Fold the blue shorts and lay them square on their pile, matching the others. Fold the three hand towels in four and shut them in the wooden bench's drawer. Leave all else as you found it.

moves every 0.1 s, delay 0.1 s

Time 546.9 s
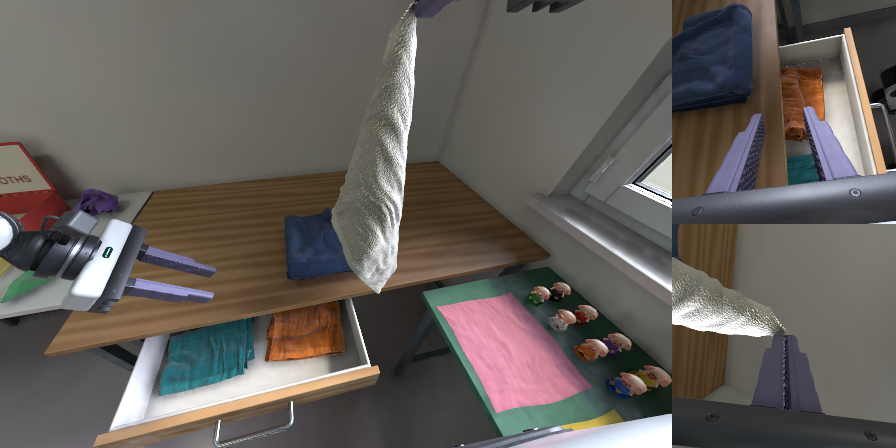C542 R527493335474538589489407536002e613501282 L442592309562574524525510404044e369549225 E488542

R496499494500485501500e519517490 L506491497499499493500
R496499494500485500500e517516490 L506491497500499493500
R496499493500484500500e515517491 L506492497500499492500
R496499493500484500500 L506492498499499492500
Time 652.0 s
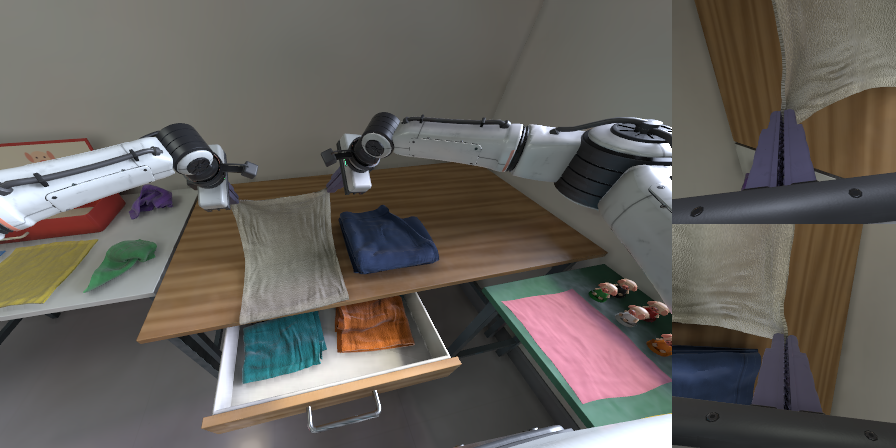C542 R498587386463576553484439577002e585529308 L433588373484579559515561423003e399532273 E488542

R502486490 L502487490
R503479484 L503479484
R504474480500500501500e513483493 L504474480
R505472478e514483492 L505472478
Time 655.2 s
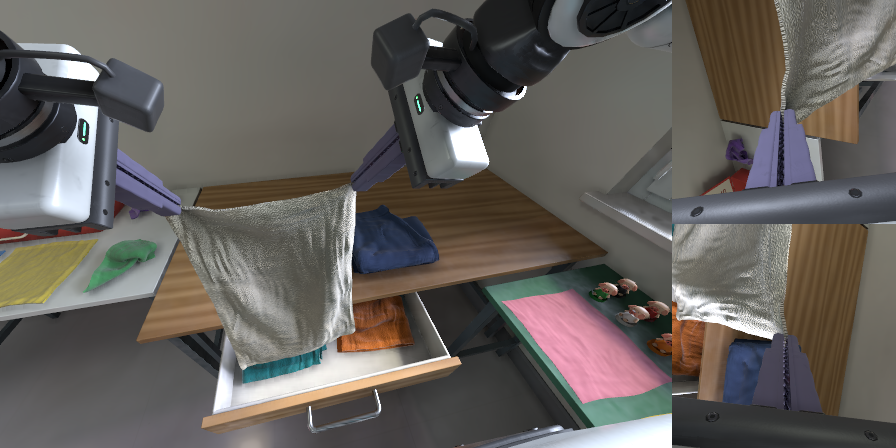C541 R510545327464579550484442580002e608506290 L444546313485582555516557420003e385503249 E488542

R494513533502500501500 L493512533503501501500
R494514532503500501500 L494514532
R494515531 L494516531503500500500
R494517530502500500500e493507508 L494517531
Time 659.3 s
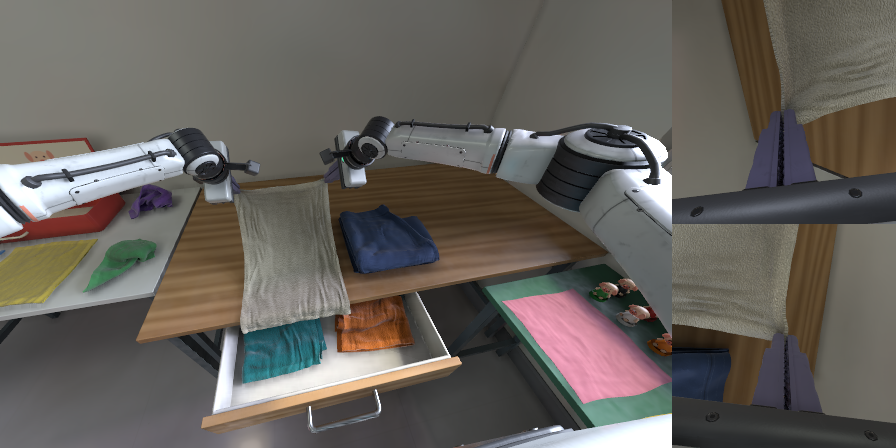C542 R496585398461569561486430570002e580531310 L430586385483572567514570430003e403530275 E488542

R498491510 L498491510502500500500
R497489512502500500500 L498488512
R497488513503500500500 L497487513502500500500
R497488514e491496501 L497487514503500500500
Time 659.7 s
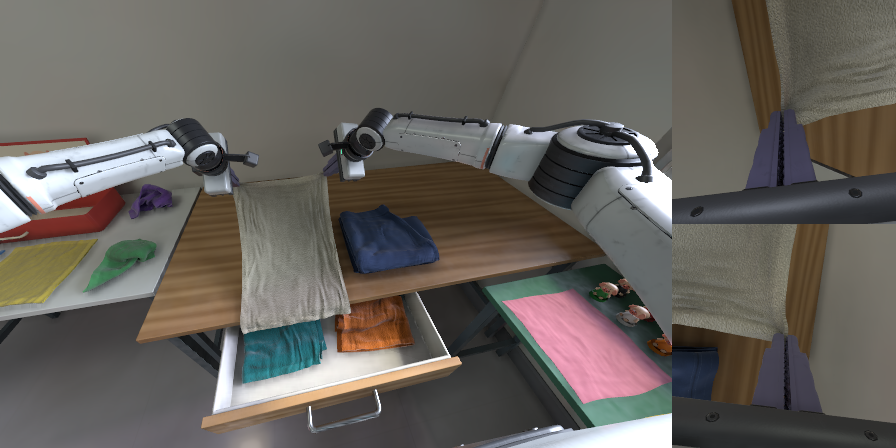C542 R495581403461568563487429569002e577530310 L429582390483570569514571431003e406529277 E488542

R497488514502500501500e489494502 L498488514
R498488513503500501500e491495502 L497489513502500501500
R499491510e494499501 L498491510502500501500
R499493507 L499493507
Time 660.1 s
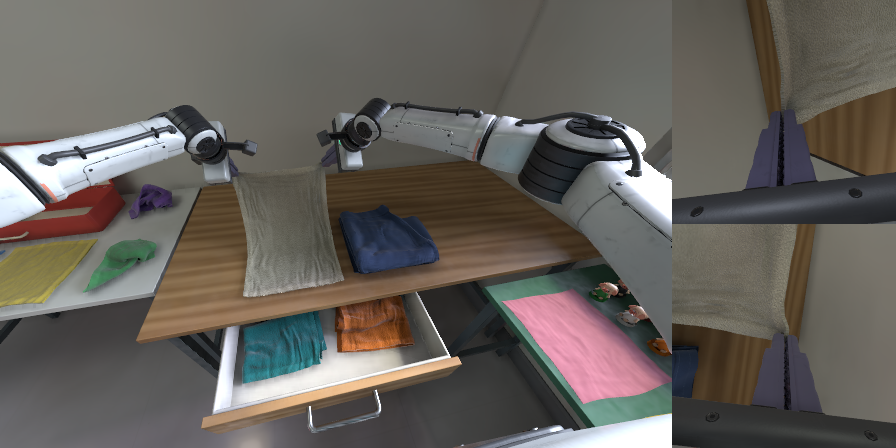C542 R494576408461565565487427567002e573529311 L428577395482568571514573433003e409529279 E488542

R499497503501500500500 L499497503501500500500
L500499501
hold
hold
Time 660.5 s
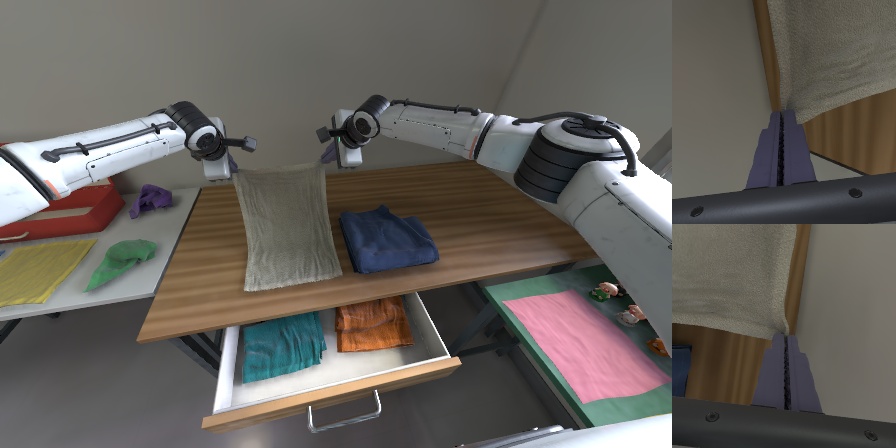C542 R494576409461565565487426566002e573529311 L428576396483568571514573434003e410529279 E488542

hold
hold
hold
hold
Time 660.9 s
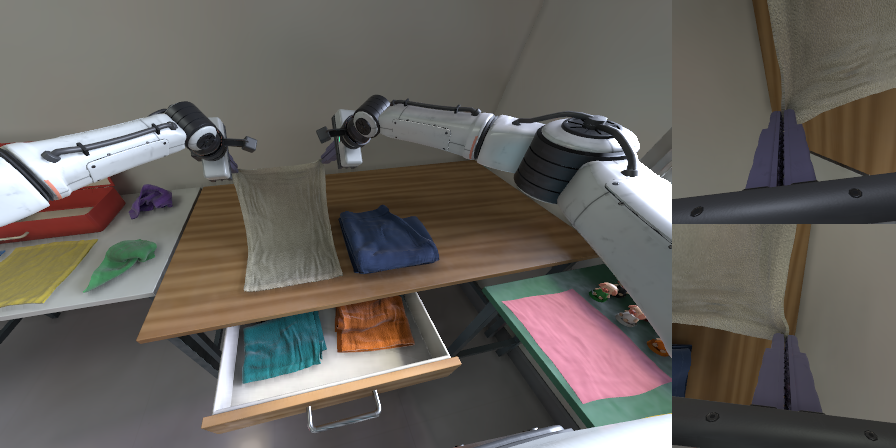C542 R494576409461565565487426566002e573529311 L428577396483568571514573434003e410529279 E488542

hold
hold
hold
hold
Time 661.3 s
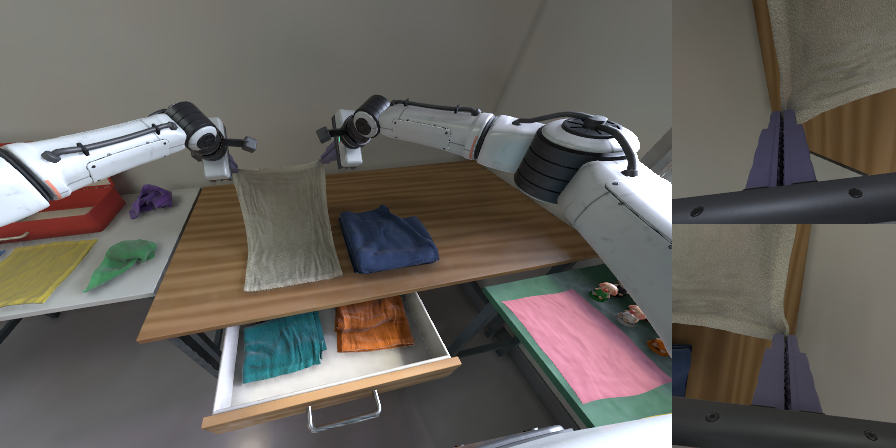C542 R494576409461565565487426566002e573529311 L428577396483568571514573433003e410529279 E488542

hold
hold
hold
hold
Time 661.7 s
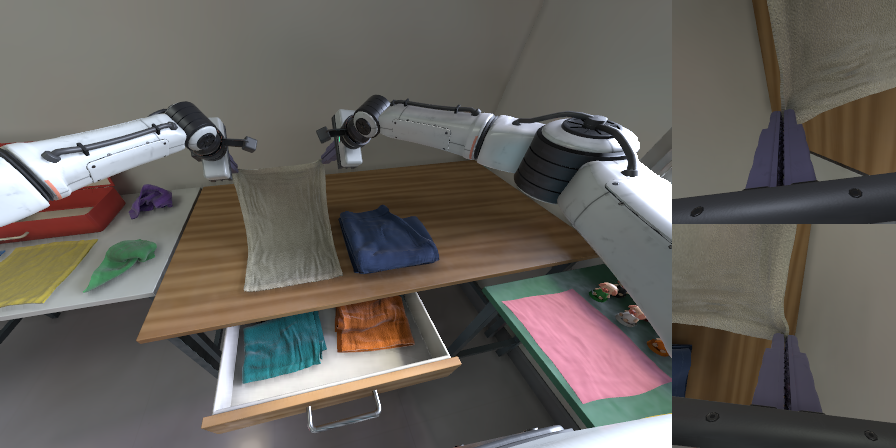C542 R494576409461565565487426566002e573529311 L428577396483568571514573433003e410529279 E488542

hold
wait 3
R501505497499500500500 L500505496499500500500
R502511493 L501511492
R503517489498500499500 L501516489498500500500
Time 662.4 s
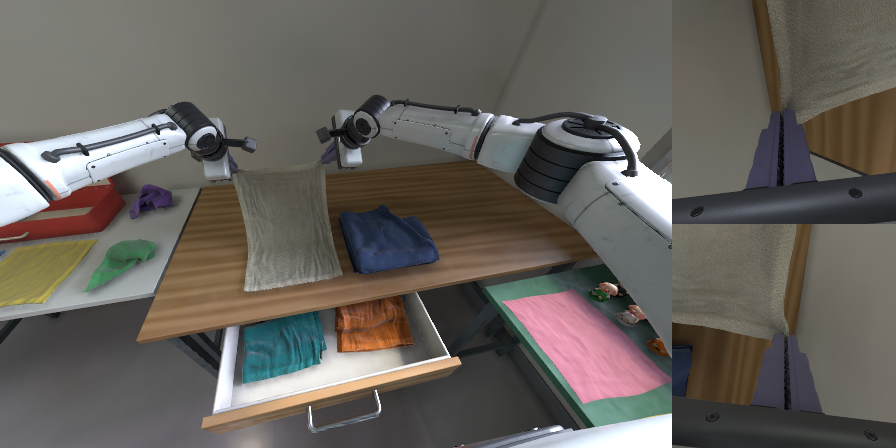C542 R494577408461566564487427567002e574530311 L428578395483569571514573433003e408529278 E488542

R504521486497500499500 L501519486498500500500
R504522485 L502521485498500500500
R504522484498500500500 L503522484498500500500
R504521484498500500500 L503522483498500500500
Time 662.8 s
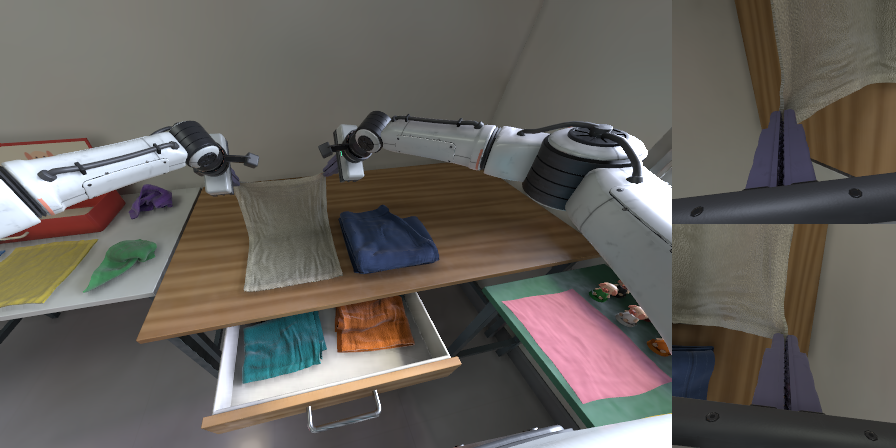C542 R496586402461568562486429569002e578532310 L429587389483570569514571431003e404532276 E488542

R503520483498500500500 L503521483498500500500e491503494
R503519483 L503520482498500499500
R504519482499500499500 L504518482
R504519481 L504519481499500500500
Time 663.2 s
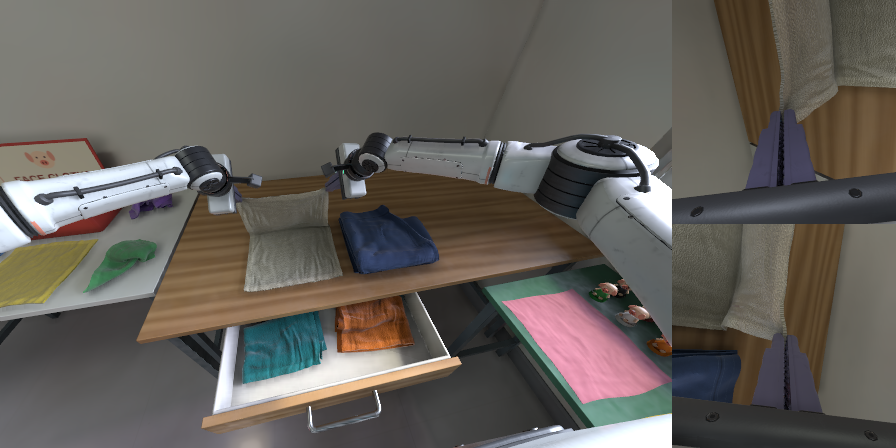C542 R497595394462569561486431571002e583535309 L431596381483572567514569429003e400535274 E488542

R504517480499500500500 L504517481
R504517480e510504497 L504517481499500500500
R504518481499500500500 L504518480
R504518482 L503518481
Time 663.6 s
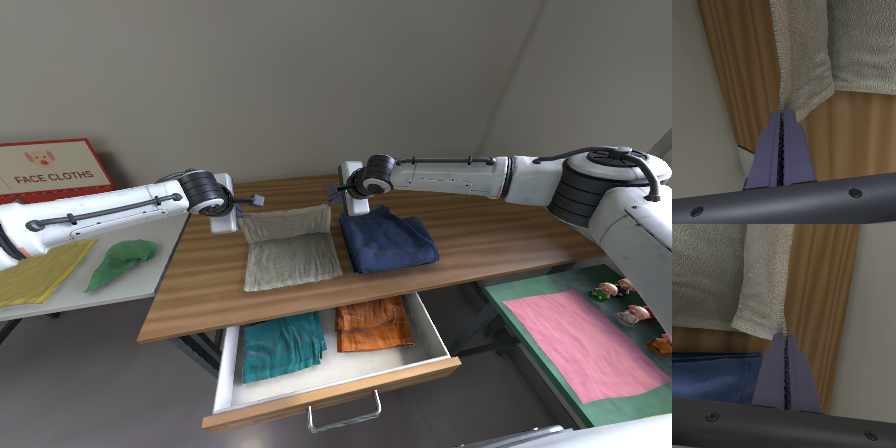C542 R499603386462570560486431571002e588537308 L432603373483573566514568428003e397538271 E488542

R503519481 L504518482
R504519482 L504519482
R504519482 L504519482
R504519482 L503519482e495507495
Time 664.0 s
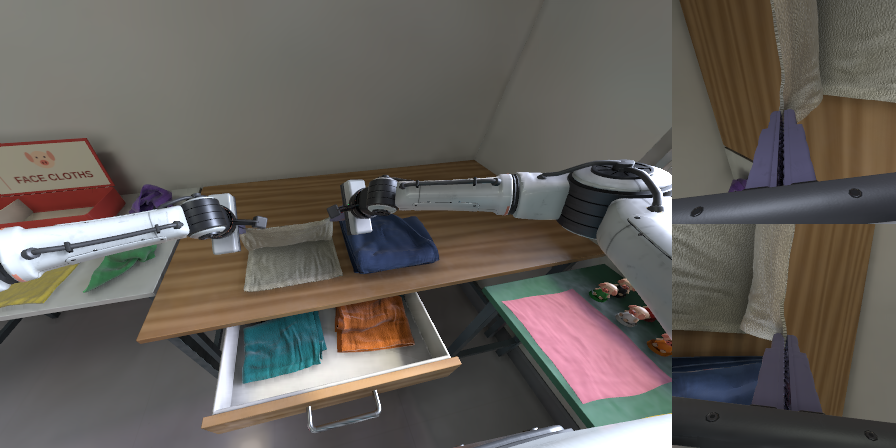C542 R500611378462571560486432571002e591542306 L434611364483573566514568428003e394542269 E488542

R503518483501500500500 L503519483501500500500e495506495
R503519483 L504519483
R504520483 L504520483
R504519483501500501500 L503519483501500501500
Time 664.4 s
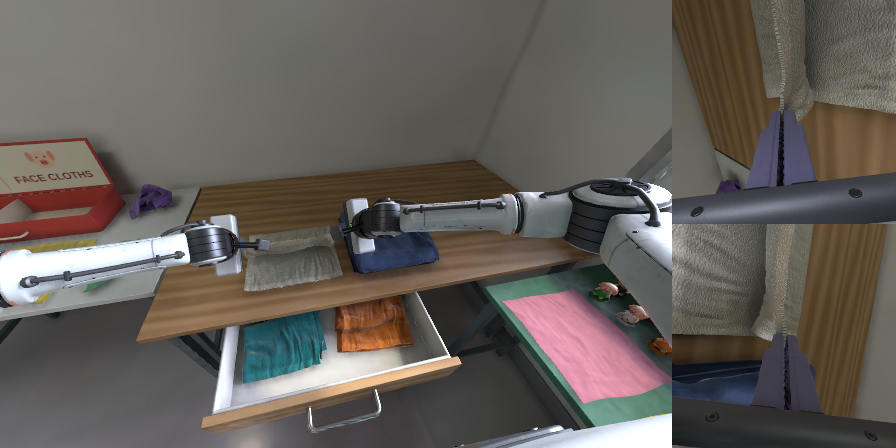C542 R502619370462570560486431571002e594548304 L436619357483572567514569429003e392545267 E488542

R503519483 L503519483
R503519483501500500500 L503519483501500500500
R503519484501500500500 L503519484
R503515487e502509496 L503516487501501500500
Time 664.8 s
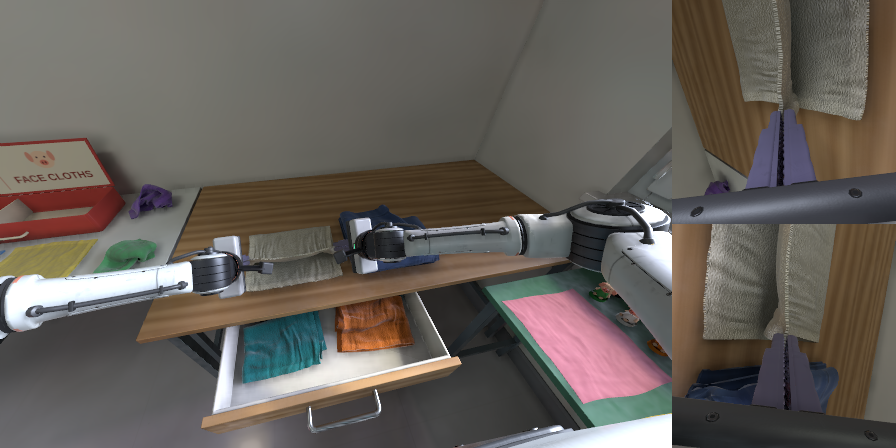C542 R503627363462569561486430570002e597554301 L437628349483572568514570430003e391551265 E488542

R502510491e501504498 L502510491
R501506495 L501505495
L500502499
hold
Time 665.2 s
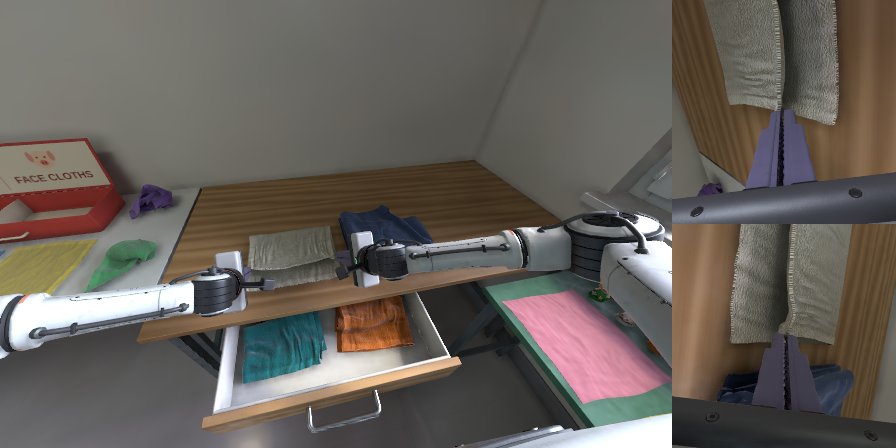C542 R504632359461569562486430570002e597556300 L438632346483571569514571430003e391553264 E488542

hold
hold
R501501498501500500500 L500501497
R501502495 L501502494
R502503492 L501503491
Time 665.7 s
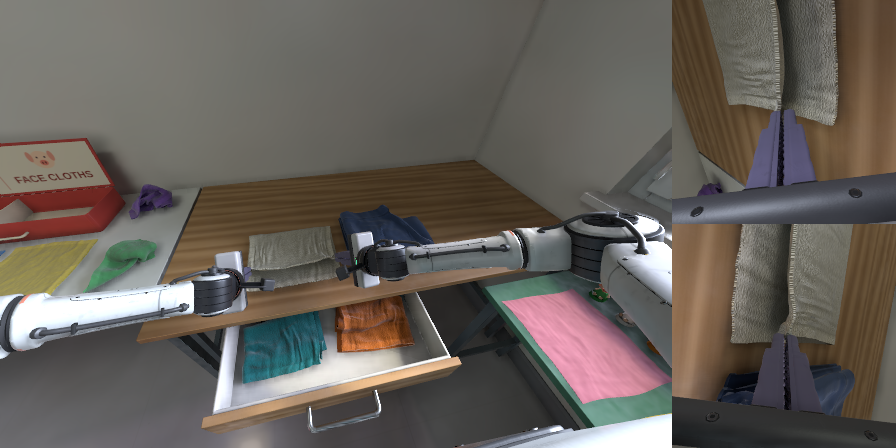C542 R504632359462568562486429569002e598556300 L438632345483571568514570430003e391553263 E488542

R503504490 L501504489
R503506489 L502506489501499500500
R503508491 L502508491
R502510493 L502510493500500501500
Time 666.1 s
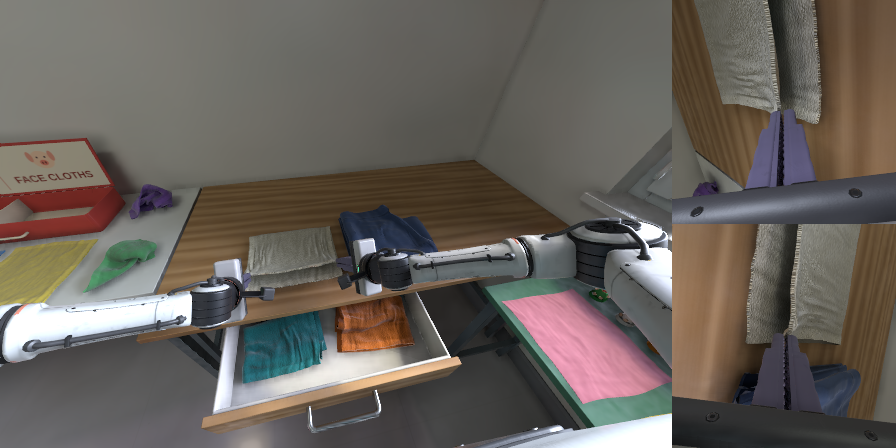C542 R505634354461568562486429569002e599559298 L438634341483570569514571431003e390555262 E488542

R501511494 L502511494
R500509495 L501508495
R500506496 L500506497
hold
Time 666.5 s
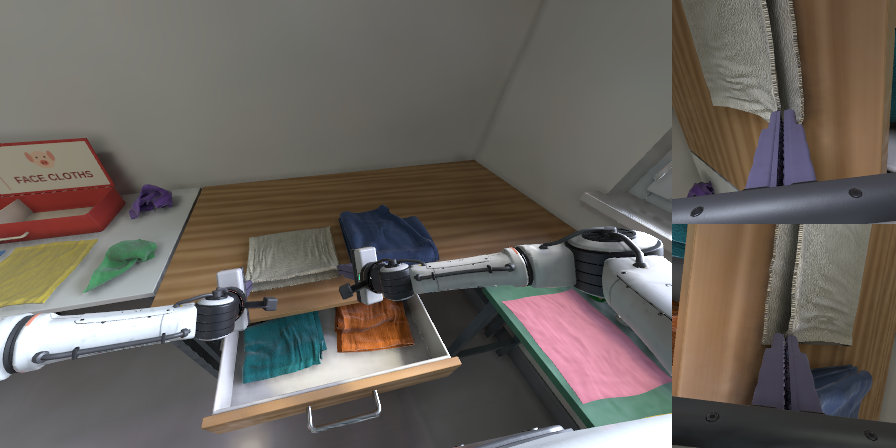C542 R506638352461568562486429569002e599561297 L439638338482571569513571431003e391558262 E488542

R500501500 L500501500
hold
hold
R501502496500500501500 L500502496500500499500
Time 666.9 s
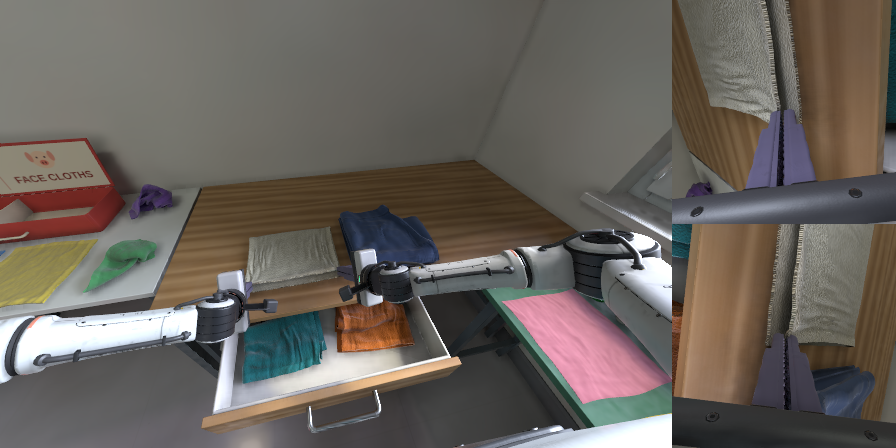C542 R506639352461568562486429569002e599561297 L439639338482571569514571431003e391558262 E488542

R502504493 L501504494e499500499
R502504495 L501503495
hold
hold
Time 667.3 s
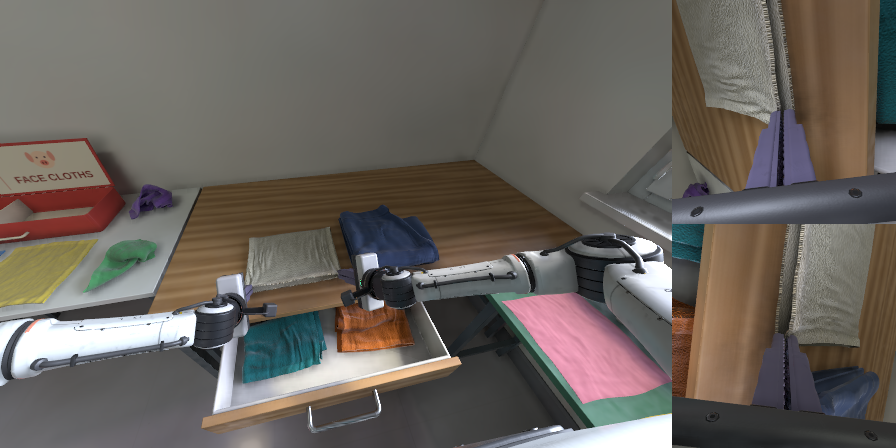C542 R506640350461568562486429569002e600563296 L439640336483571569514571431003e390558261 E488542

R500499500
R500499500500500500512 L500500500500500500512
R500500500
hold
hold
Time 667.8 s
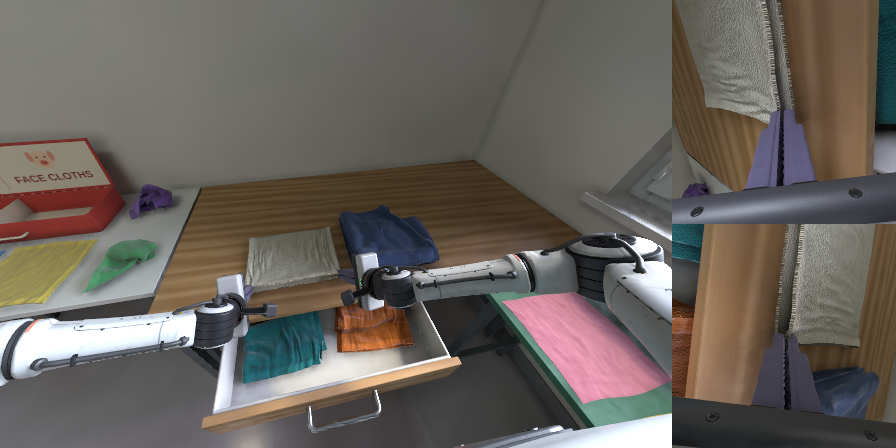C542 R506640350461568562486429569002e600562296 L439640336483571568514570431008e390558261 E488542

hold
hold
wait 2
R500499499
R501497497 L501497497
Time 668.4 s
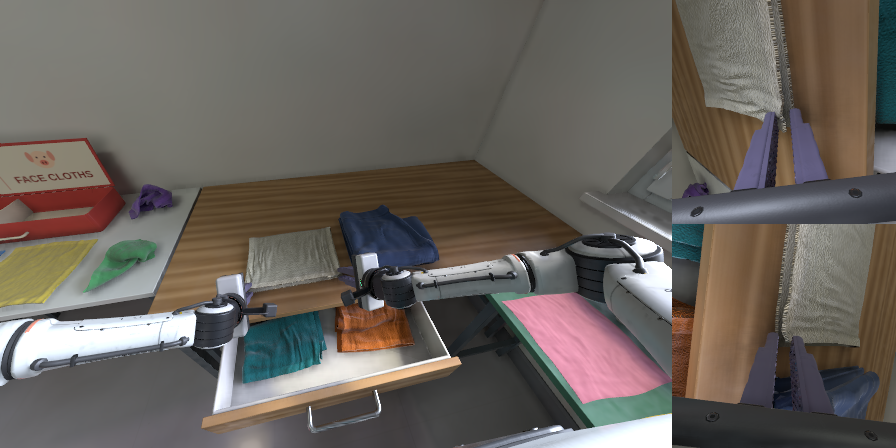C542 R506640350461568562486429569014e600562296 L439640336483571569514571431015e390558261 E488542

R503493494 L501493493
R504488489 L502488489
R505485486 L503485486
R504484487 L502483486
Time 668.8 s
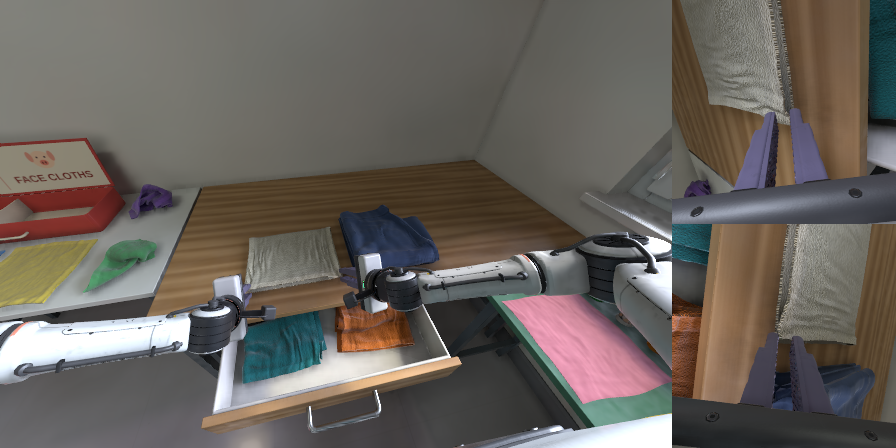C542 R508635345461568562487429569014e603561295 L440635332483571569514571431015e388556260 E488542

R503484489 L502484489
R501490493 L501490494
hold
R500500501
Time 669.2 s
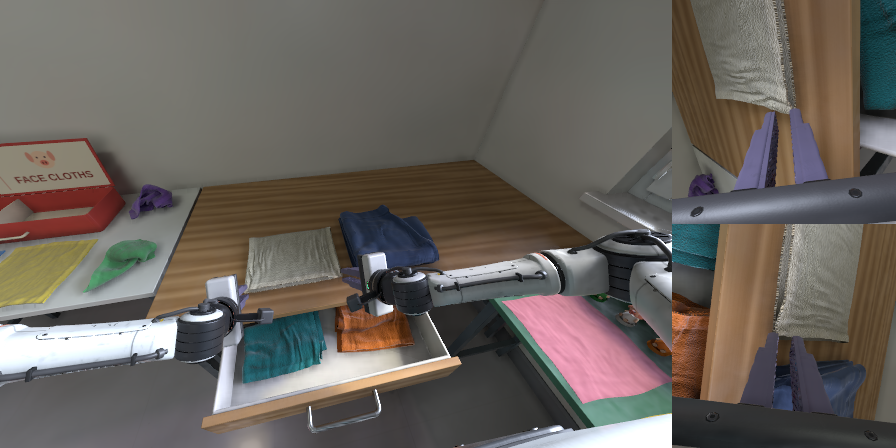C541 R509631342461568562486429569014e606559294 L441631329483571569514571431015e387554259 E488542

hold
hold
hold
R496498500498501499503 L498496501498503502503
R491496499494502498508e486491512 L496492502496507504507
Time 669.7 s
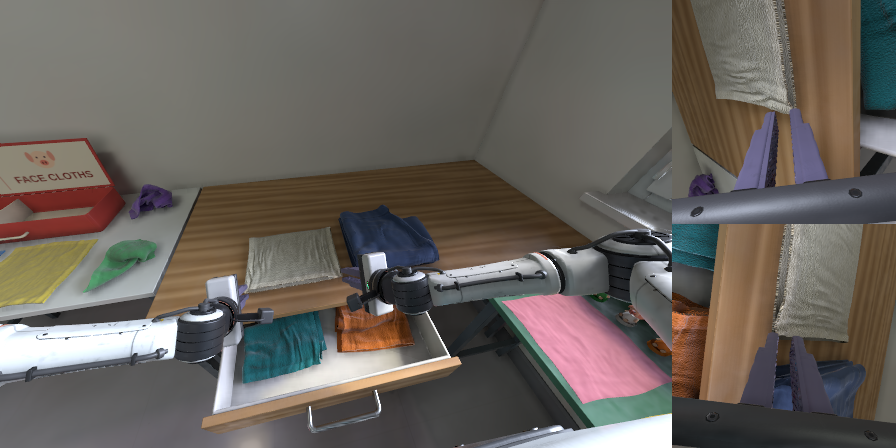C542 R509631342461568562486430570014e605558295 L441631329483571568514570430015e387553259 E488542

R486492497491503496500 L493489502493510506500
R484490496489503495514 L491486502491512507511
R482490496488503495500 L491484503491513508500
R482491496488503495506 L491485504491513508505e495472499
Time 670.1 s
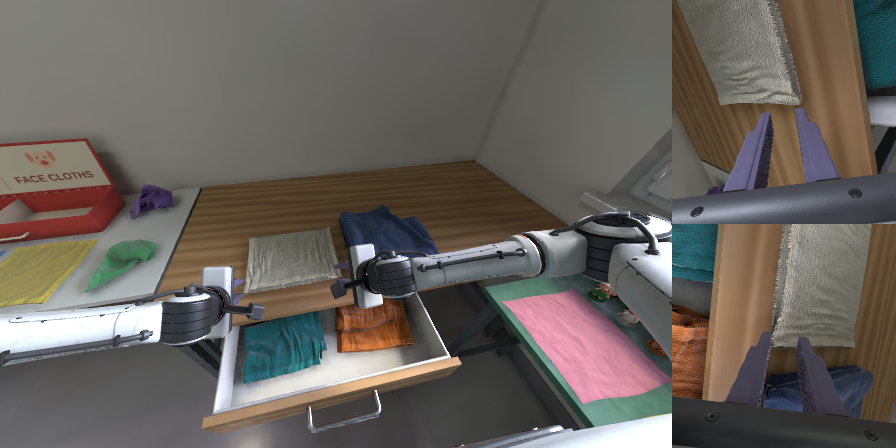C542 R503627341468578553486441579028e595553302 L438625330487577563495563422026e383544257 E488542

R481493497488503495500 L490486505491513508500
R479496499487503494500 L490487506491513508504
R476500501488503493500 L490490508491514507500
R474505503488501492504 L490492510491515506504
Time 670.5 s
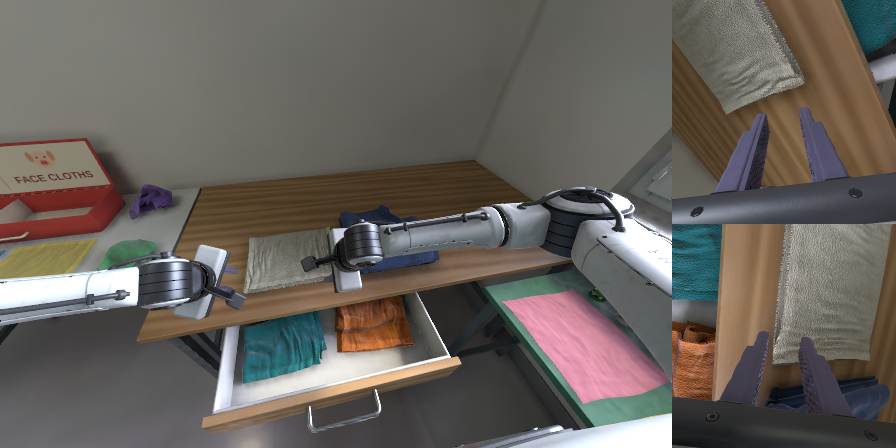C542 R494625341477589539485458589034e580549309 L433619332489583555472550418035e383534257 E488542

R472509504488500492500 L490493513492515507500
R470510505489500492503 L491493516492514507504
R468512506489501491500 L491494516492514507500
R469511506490501492500 L490494516493514506500
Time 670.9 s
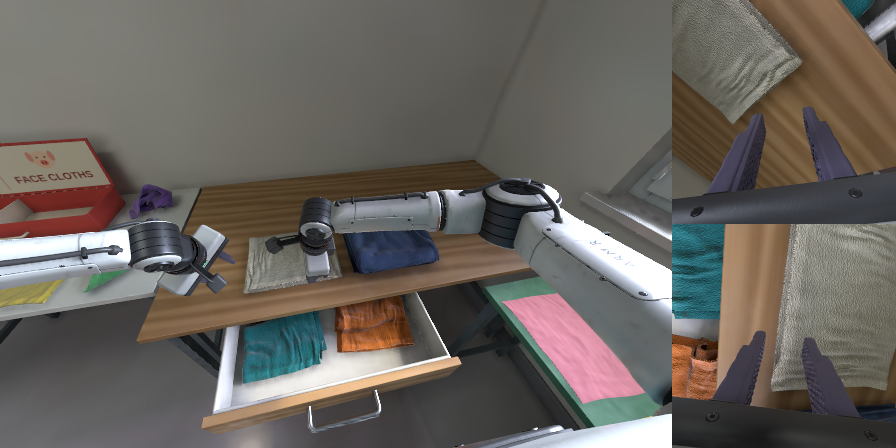C542 R481629342489597522482476595041e556550310 L429616338491588546450536421043e385528260 E488542

R476509504492500494500 L492495513494512505500
R485506504495500496500 L495496508496508504500
R493503503498501498500 L498498504498504502500
hold
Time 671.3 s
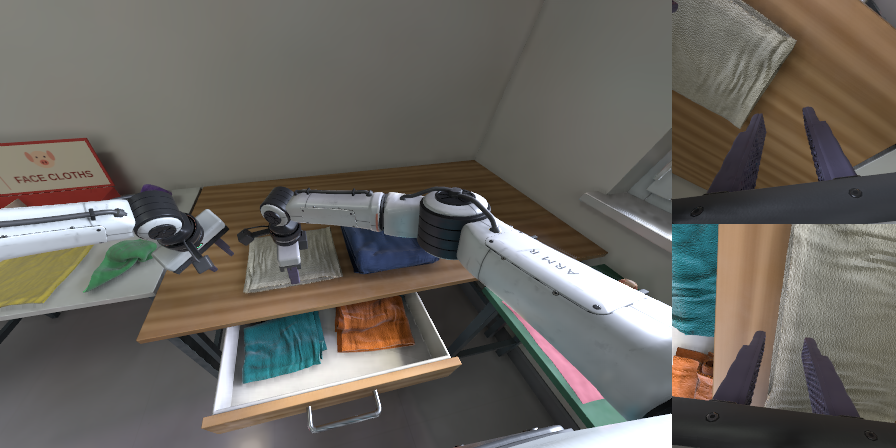C542 R472632344498599510481489598041e540551307 L426614343492591540437526427043e387526262 E488542

R500500501
hold
hold
R500504500
